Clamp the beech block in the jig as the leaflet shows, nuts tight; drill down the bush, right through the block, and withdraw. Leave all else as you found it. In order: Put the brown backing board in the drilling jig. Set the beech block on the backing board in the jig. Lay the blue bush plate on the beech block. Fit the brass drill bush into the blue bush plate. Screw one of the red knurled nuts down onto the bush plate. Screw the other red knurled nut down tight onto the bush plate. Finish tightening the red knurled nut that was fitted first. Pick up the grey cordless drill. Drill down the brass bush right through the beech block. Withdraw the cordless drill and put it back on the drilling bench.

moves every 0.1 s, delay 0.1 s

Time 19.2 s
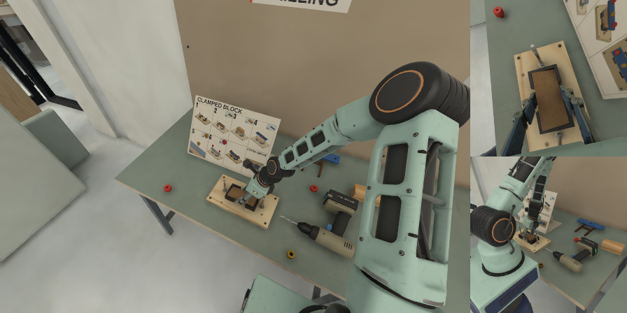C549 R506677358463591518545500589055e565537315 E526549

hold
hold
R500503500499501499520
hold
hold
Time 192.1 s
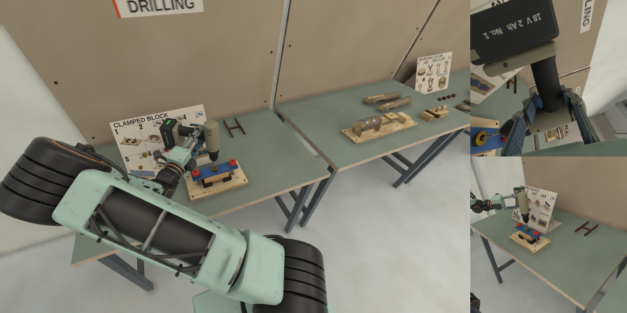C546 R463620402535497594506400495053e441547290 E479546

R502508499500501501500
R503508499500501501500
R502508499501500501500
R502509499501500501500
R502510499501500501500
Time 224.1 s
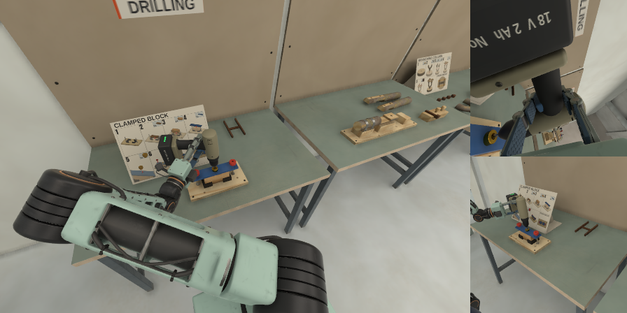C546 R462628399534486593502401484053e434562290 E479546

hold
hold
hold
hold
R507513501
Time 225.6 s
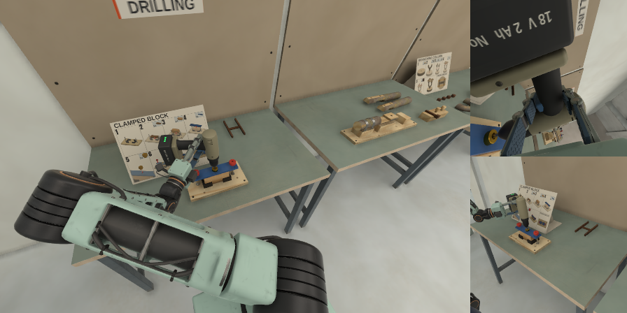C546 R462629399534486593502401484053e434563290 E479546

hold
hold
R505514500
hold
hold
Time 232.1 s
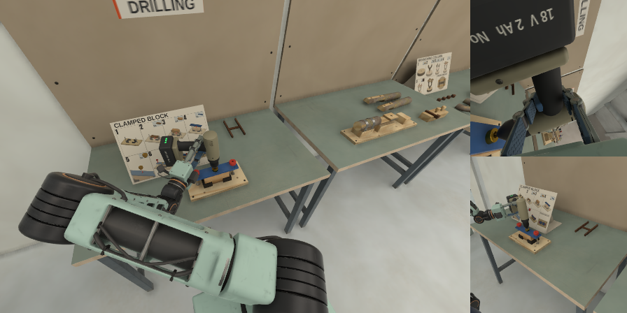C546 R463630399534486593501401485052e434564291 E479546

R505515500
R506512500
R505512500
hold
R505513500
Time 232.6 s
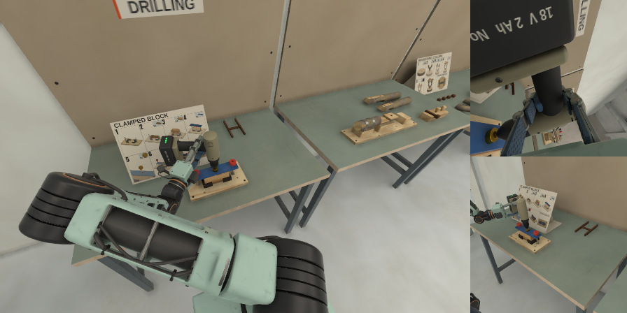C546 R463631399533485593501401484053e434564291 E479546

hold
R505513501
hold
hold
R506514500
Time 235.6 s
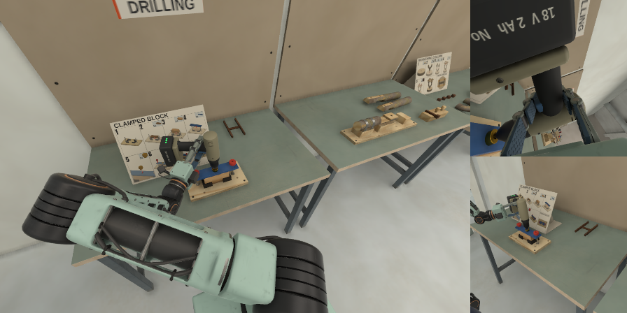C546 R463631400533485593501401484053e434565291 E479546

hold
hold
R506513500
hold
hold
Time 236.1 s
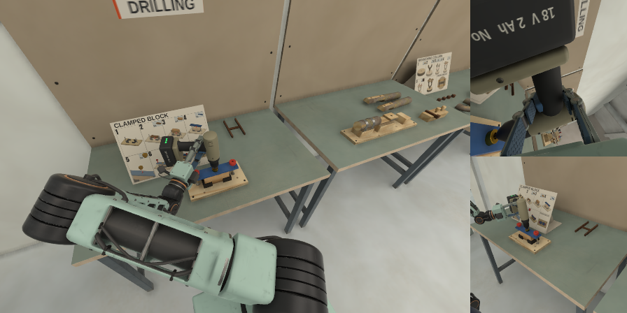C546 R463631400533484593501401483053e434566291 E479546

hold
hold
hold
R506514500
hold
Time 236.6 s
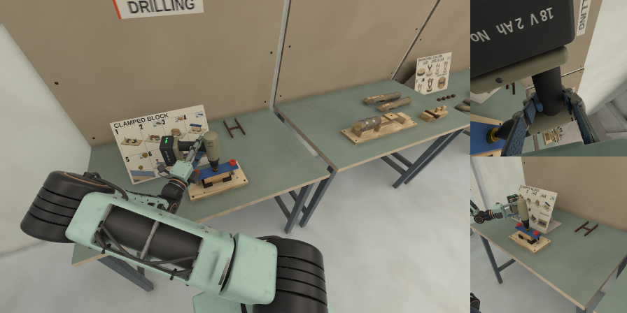C546 R463631400534487593502401485053e434564292 E479546

hold
hold
hold
hold
hold
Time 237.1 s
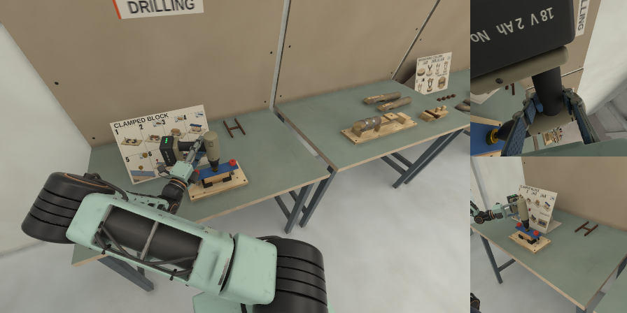C546 R463631399533484593501401483053e434566291 E479546

hold
hold
hold
hold
R507514501
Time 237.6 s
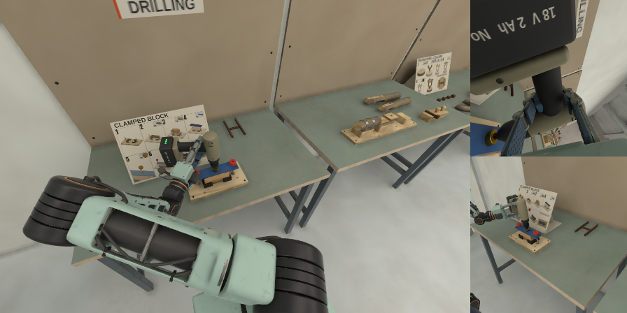C546 R463631400533485593501401484053e434565291 E479546

hold
hold
hold
hold
hold
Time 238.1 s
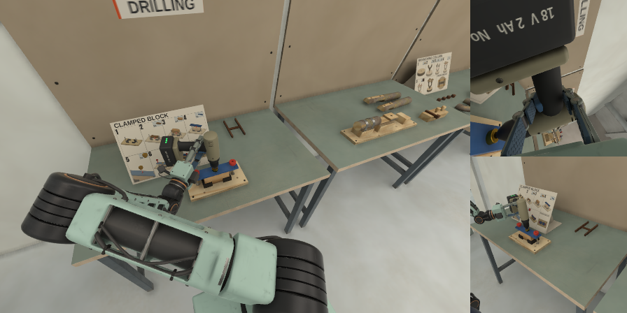C546 R463631400533485593501401483053e434565291 E479546

hold
hold
hold
hold
hold
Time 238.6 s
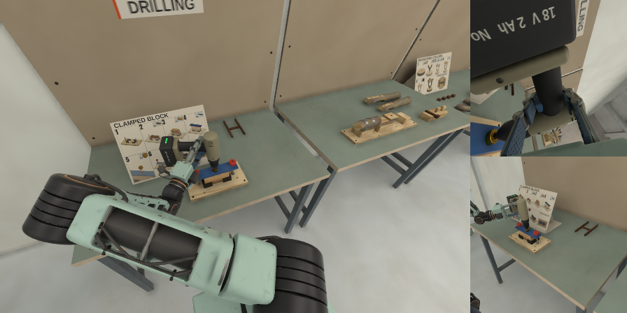C546 R463631400533485593501401483053e434565291 E479546

hold
hold
hold
R507514501
hold
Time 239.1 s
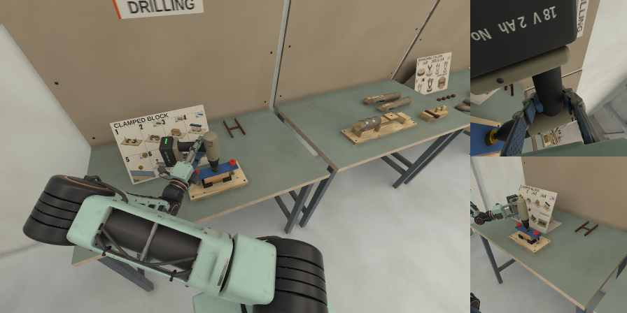C546 R463631400533485593501401484054e434565291 E479546

hold
hold
R506515500
hold
hold
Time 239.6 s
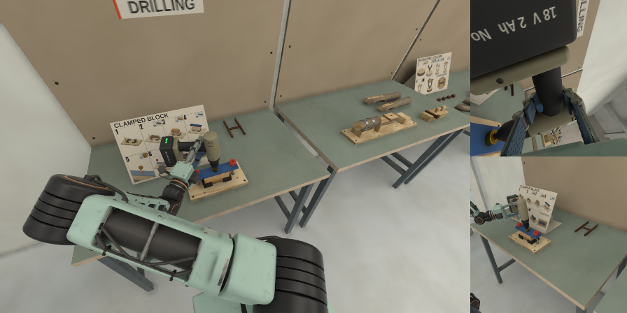C546 R463631400533485593501401483053e434565292 E479546

hold
hold
hold
hold
hold
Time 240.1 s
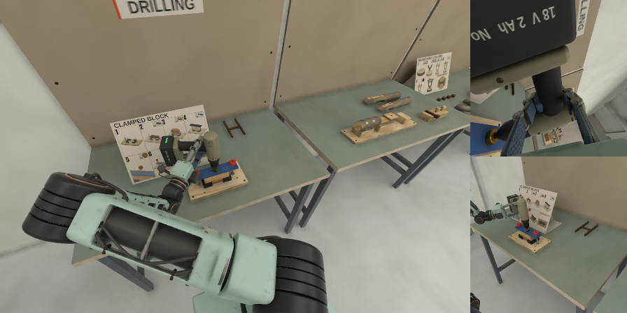C546 R463631400534485593501401484053e434565292 E479546

hold
hold
hold
hold
hold
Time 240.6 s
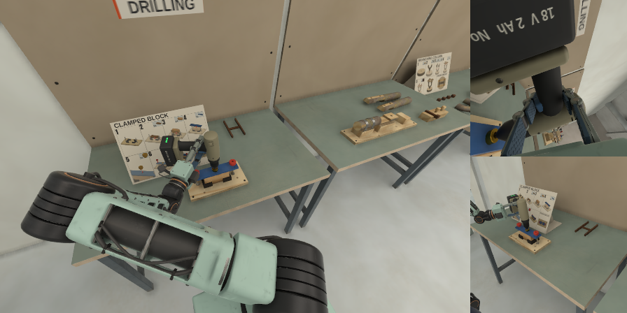C546 R463631400534486593502401485053e434564292 E479546

hold
hold
hold
hold
hold
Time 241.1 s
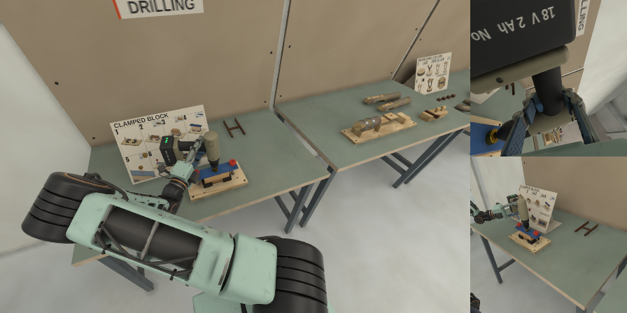C546 R463631400534487593502401485053e435564292 E479546

hold
hold
hold
hold
hold
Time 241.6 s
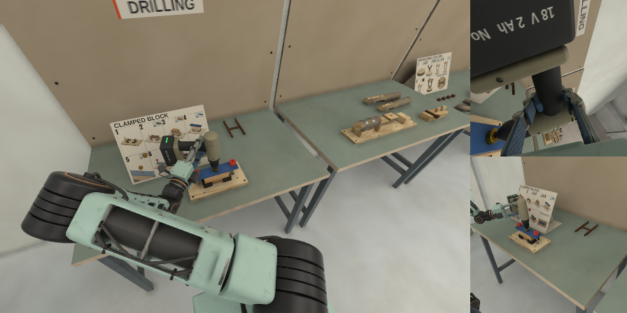C546 R463631400533486593502401484053e434565292 E479546

hold
R506517500
R506515500
hold
hold
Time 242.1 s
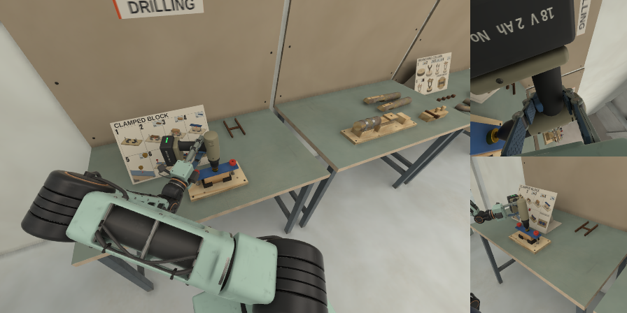C546 R463631400534487593502401485053e435564292 E479546

hold
hold
hold
hold
hold
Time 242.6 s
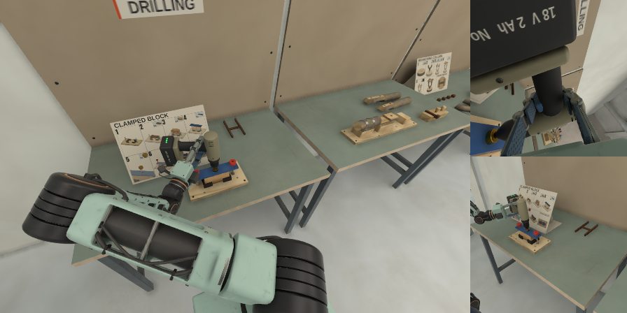C546 R463631400533484593501402483052e434566292 E479546

hold
hold
hold
hold
R506517500
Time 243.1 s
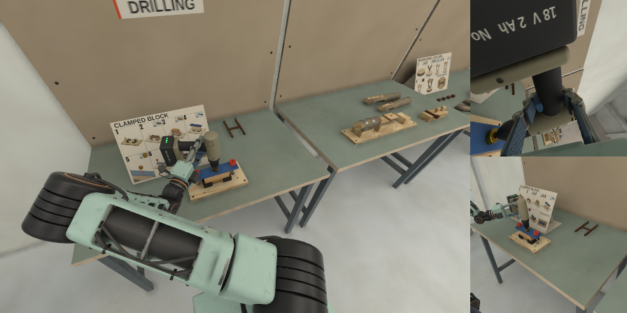C546 R463631400534487593502401485053e435563292 E479546

R505515500
hold
hold
hold
hold
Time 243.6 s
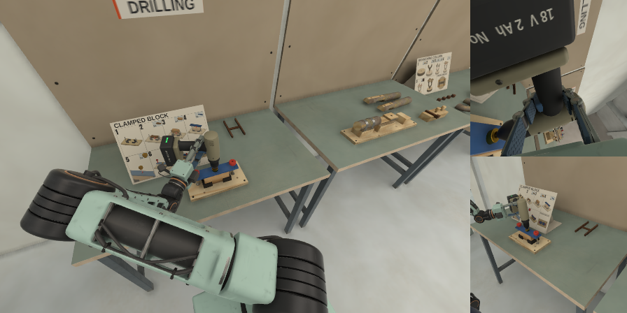C546 R463631400534487593502401485053e434564292 E479546

hold
hold
hold
R507517500
R508514501
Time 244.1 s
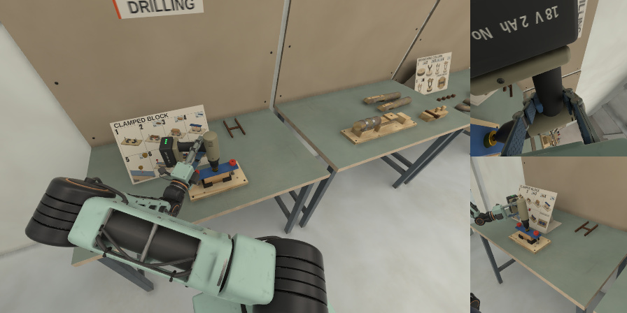C546 R463631400532483593500402482054e434566291 E479546

hold
R506515501
hold
hold
hold
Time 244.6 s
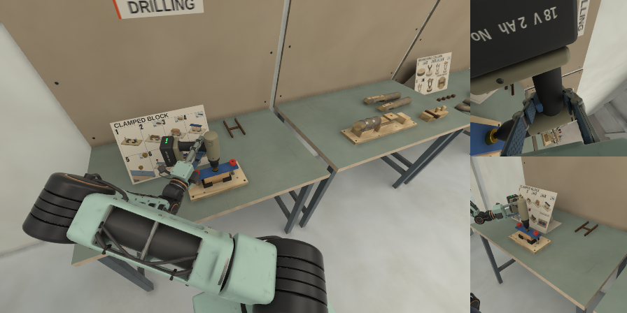C546 R463631400533486593501401484053e434564292 E479546

hold
R506513500496501502500
R507510500494501504500
R506508500495501504500
R506506500494501503500
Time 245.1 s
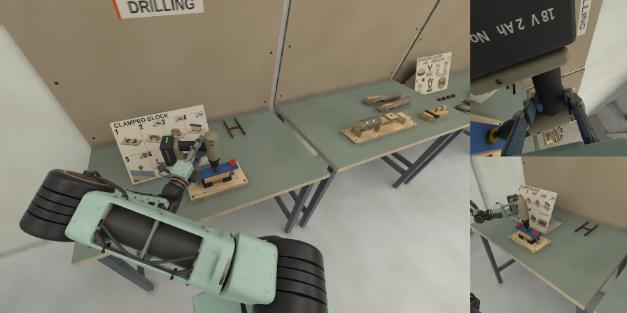C546 R463631400533488593502401486052e435563291 E479546

R505504501494501503500
R504502500495501503500
R503499499496501502500
R502498499496500503500
R503497499496500503500
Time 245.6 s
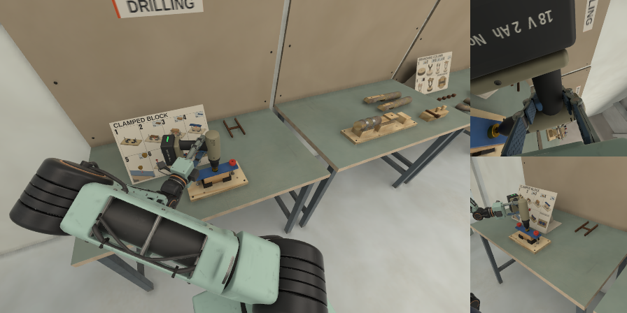C546 R464631399535495594504400494052e437556291 E479546

R502497499497500503500
R501497500497501502500
hold
hold
R501497499500500503500
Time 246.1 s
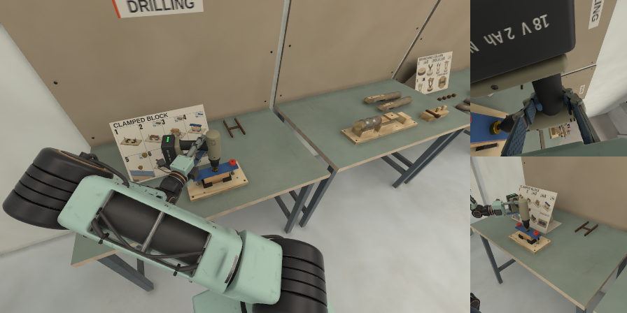C546 R465630399535501594506400499052e438552291 E479546

hold
hold
hold
hold
R499498499500500503500
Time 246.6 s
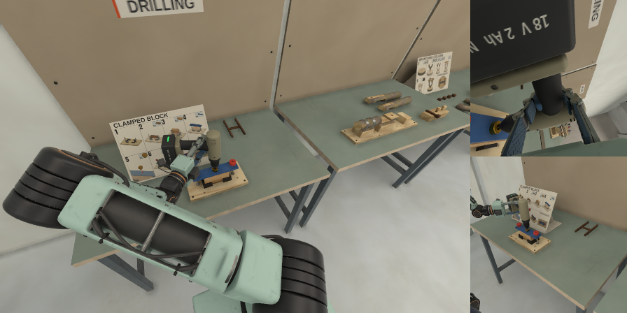C546 R465630399535501594507400499052e439552291 E479546

hold
R499498500
hold
hold
hold
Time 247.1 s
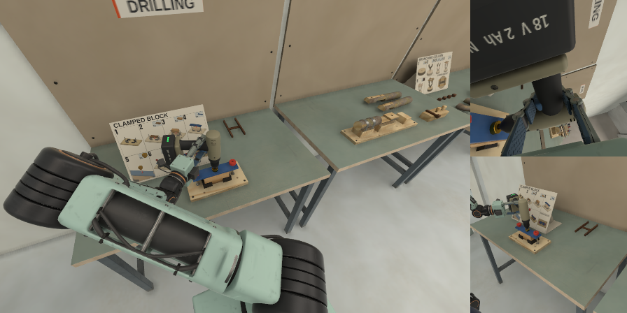C546 R465631399535501594506400499052e438552291 E479546

hold
hold
hold
hold
hold
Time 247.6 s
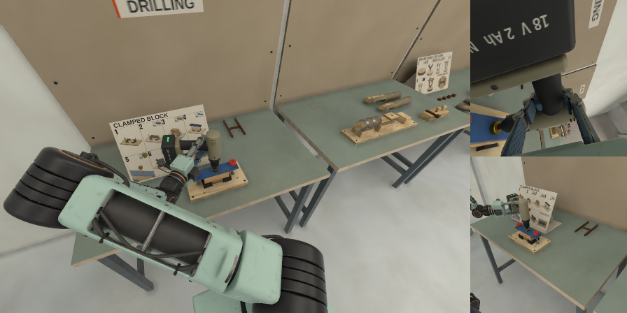C546 R465631399535501594506400499052e438552291 E479546

hold
hold
hold
hold
hold
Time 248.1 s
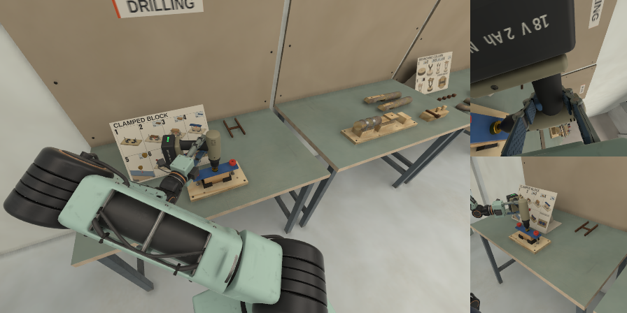C546 R465631399535501594506400499052e438552291 E479546

hold
hold
R499496499
R499494499
R498492499
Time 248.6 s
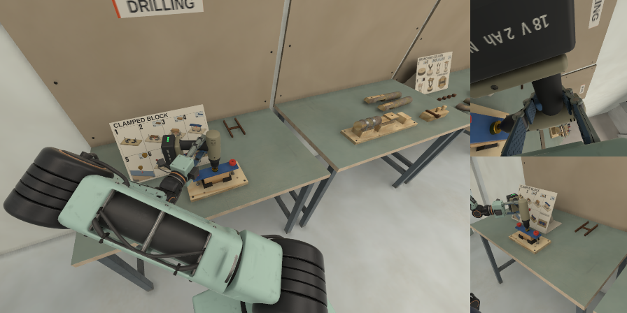C546 R465630399535501594506400499052e438552291 E479546

R498491499
R498488499
R498484499
R499483499
R499483499
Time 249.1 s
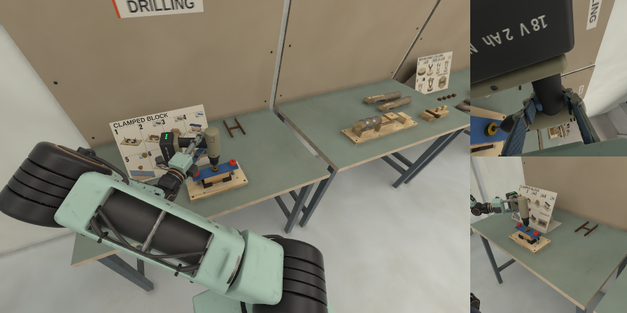C546 R464626399535501594506400499052e440548290 E479546

R499483499
R499482499
R499483499
R499483499e506488493
R501483499499500503500e508487494
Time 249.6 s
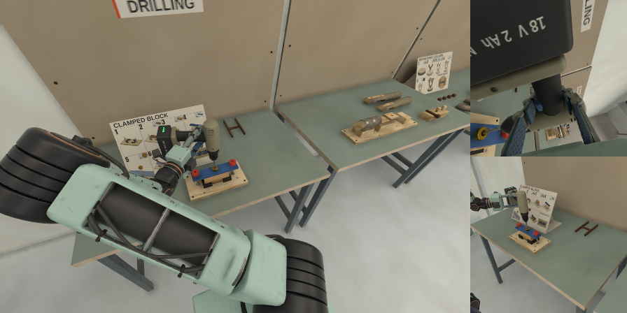C546 R463618399535500594507400498052e443542288 E479546

R500481499e509486496
R501480499e509487497
R501482499e509488498
R501485499e508490499
R501490499e505495500
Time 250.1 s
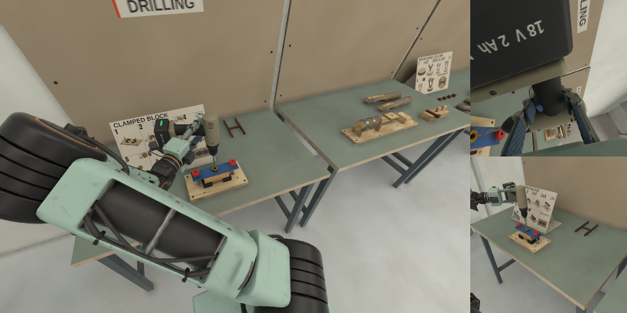C546 R464609399535501594508400499052e447535285 E479546

Re503498501
hold
R500497499
hold
hold
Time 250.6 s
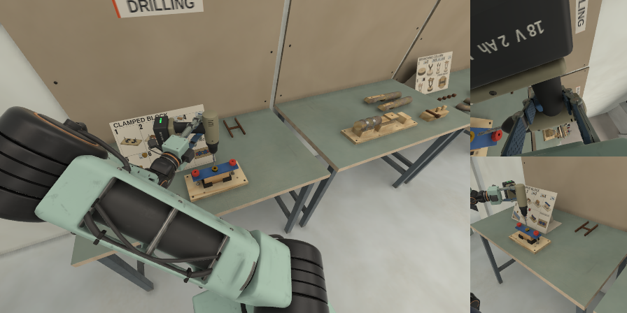C546 R464608399535501594508400498052e448533285 E479546

hold
hold
hold
hold
hold
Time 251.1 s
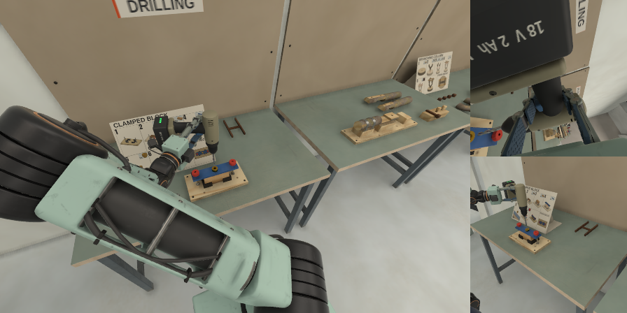C546 R464608399535501594508400499052e448533285 E479546

hold
hold
hold
hold
hold
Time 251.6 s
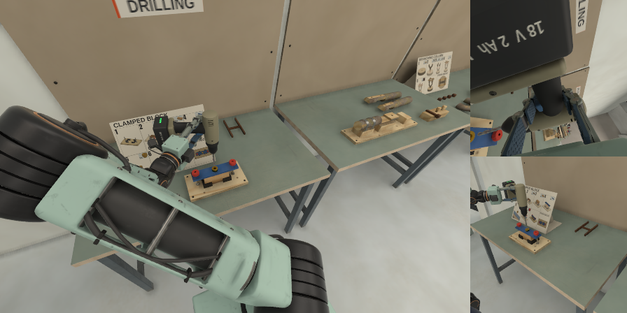C546 R464608399535501594508400499052e448533285 E479546

hold
hold
hold
hold
R507495502
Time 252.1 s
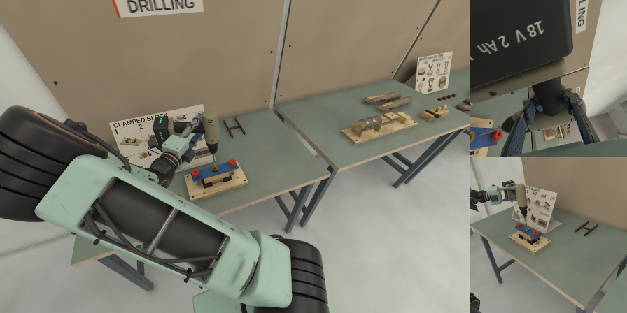C546 R464608399535501594508400499052e448533285 E479546

R514493505499500501500
R527490510498500503500
R535489513497500506500
R542490515495501509500
R543493516494501512500
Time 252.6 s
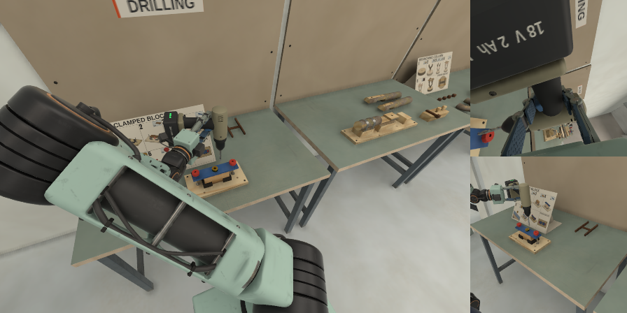C546 R474605404534505594511401501052e452528288 E479546

R544496516493501513500
R544499516492501514500
R543503515492501515500
R542506515491502516500
R540509515490503516500
